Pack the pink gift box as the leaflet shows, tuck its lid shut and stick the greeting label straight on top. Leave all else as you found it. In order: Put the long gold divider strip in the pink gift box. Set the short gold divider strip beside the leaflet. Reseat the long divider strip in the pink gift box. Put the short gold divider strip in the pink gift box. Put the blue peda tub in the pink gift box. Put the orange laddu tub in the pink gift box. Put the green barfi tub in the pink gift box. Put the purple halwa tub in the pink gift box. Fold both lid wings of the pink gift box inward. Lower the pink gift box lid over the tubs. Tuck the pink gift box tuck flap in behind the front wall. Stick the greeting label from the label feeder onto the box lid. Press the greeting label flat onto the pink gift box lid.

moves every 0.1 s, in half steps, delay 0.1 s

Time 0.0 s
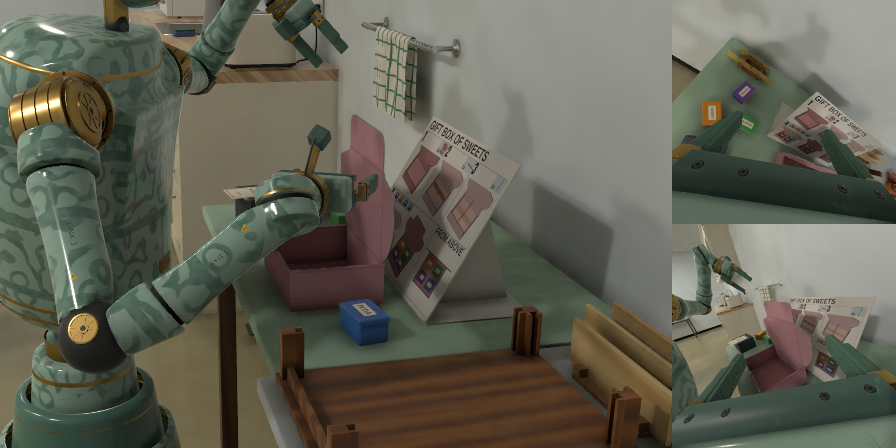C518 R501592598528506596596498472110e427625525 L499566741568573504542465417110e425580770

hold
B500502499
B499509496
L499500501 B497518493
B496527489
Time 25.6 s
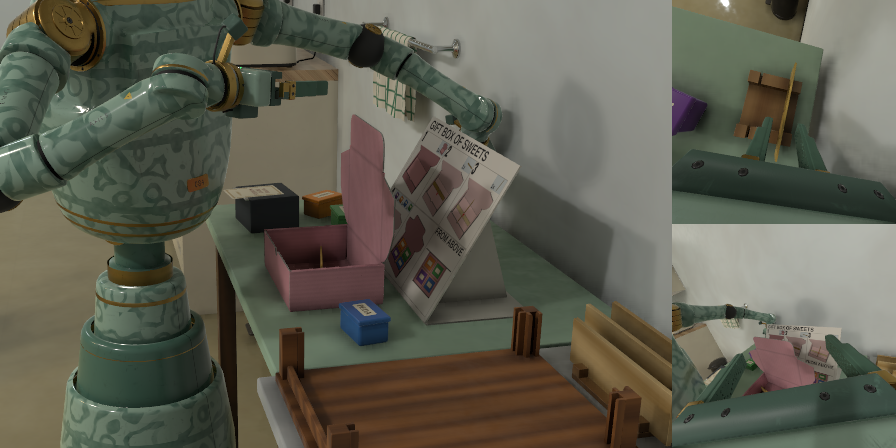C518 R486558605566509575575498434110e385585564 L573648779489588546597501523032e517565770

L498526504
L498522504
L499514502
hold
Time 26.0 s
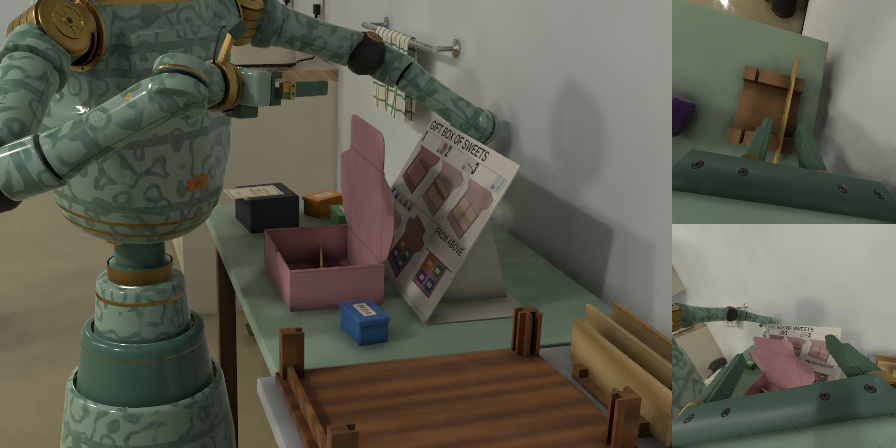C518 R486558605566509575575498434110e385585564 L573653780489588546597501523032e517568768

hold
L500498500501500498468
hold
hold
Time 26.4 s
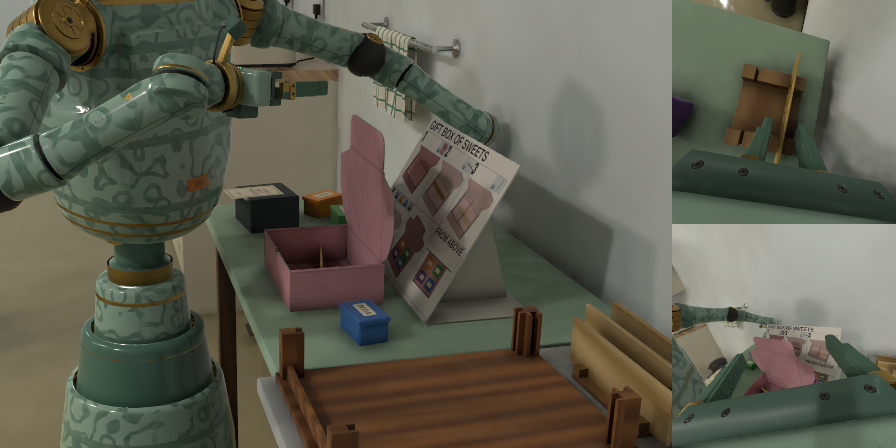C518 R486558605566509575575498434110e385585564 L573653779489588546597500523032e517568768

L499498502
hold
hold
hold
hold
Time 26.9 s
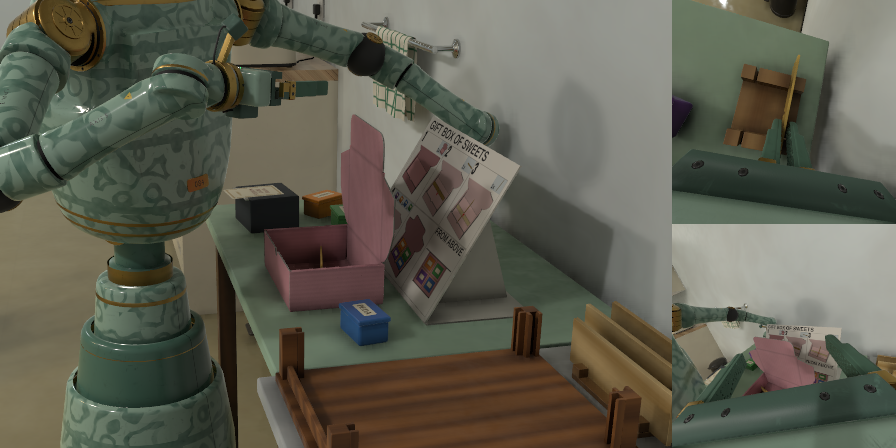C518 R486558605566509575575498434110e385585564 L573653780490588546597500523002e517568769

hold
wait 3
L501500498
hold
hold
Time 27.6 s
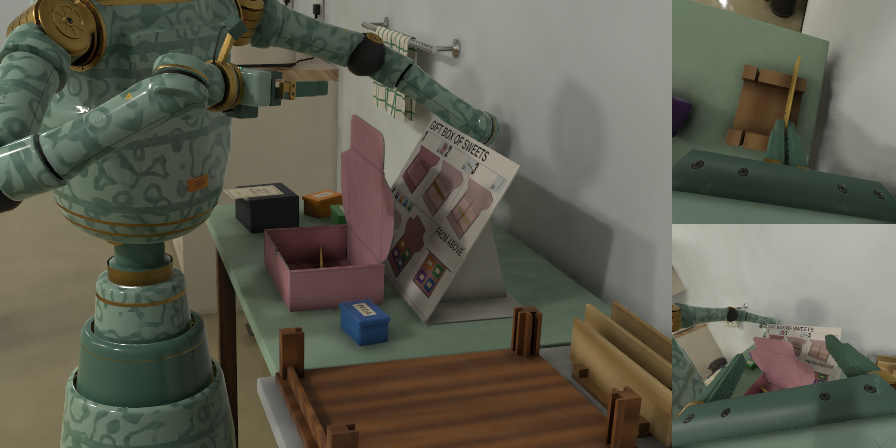C518 R486558605566509575575498434110e385585564 L573653779489588546597500523002e517568768

L500500500498500499500
hold
L500496500
L498484499
L497466501
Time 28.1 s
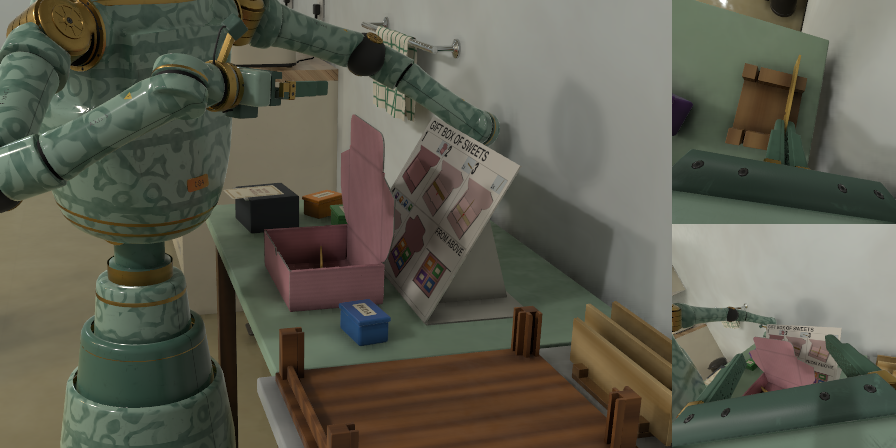C518 R487558605566509575575498434110e385585564 L573652779490588546597500523002e517567769

L492454499
L486452498
L473456492
L463464490
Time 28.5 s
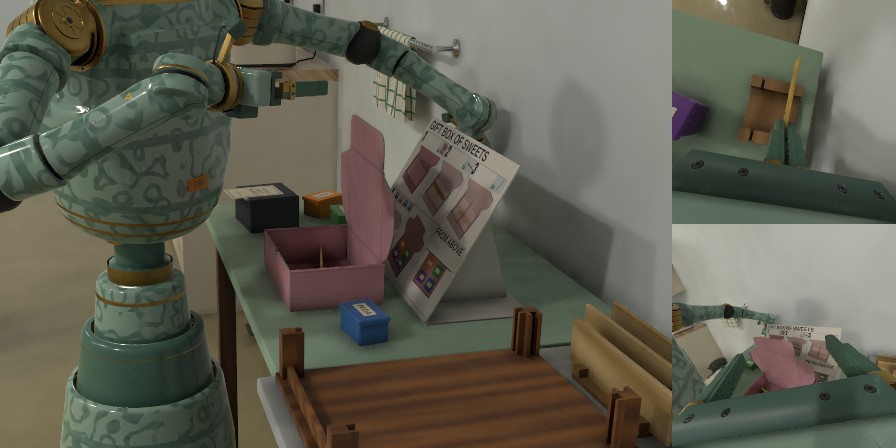C518 R486558605566509575575498434110e385585564 L571644779490588546597499522002e515562775

L464472493
L472480494
L485490495
hold
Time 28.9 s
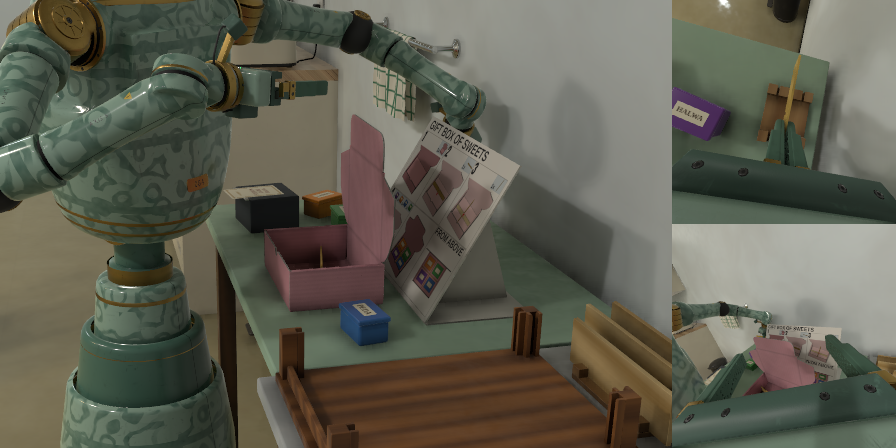C518 R486558605566509575575498434110e385585564 L564638777490588546597499522002e511557782

L498500499499500502500
hold
hold
B500500501
B497498510
